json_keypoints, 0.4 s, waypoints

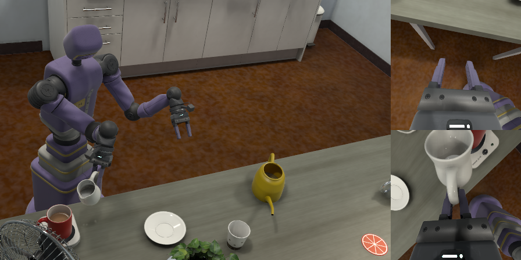R 435 -248 145, 20 -50 -84, -93 -37 -1, 12. L 479 215 101, 67 -33 -67, -44 -90 0, 41. Camera 1252 -1083 1334, -38 68 -62, 80 58 15
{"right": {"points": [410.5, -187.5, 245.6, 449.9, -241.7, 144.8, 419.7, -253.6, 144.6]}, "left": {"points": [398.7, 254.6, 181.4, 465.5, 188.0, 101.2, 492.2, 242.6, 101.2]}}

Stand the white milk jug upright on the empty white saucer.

{"right": {"points": [411.7, -179.1, 241.4, 448.6, -238.0, 143.0, 429.3, -246.2, 142.9]}, "left": {"points": [398.5, 254.5, 181.6, 465.3, 188.1, 101.3, 492.0, 242.7, 101.3]}}
